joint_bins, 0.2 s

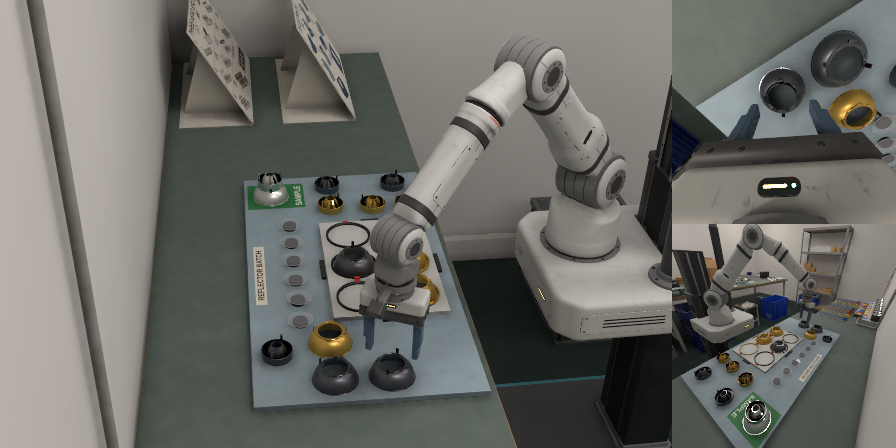R joints -37 35 94 0 52 -28, 517 340 73, 0 -1 -100, 90 -43 0, 72. Torso joints 420. Base. Camera 772 1612 1166, -10 -83 -54, -99 12 0

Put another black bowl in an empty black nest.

126 130 126 128 128 130 166 128 128 128 128
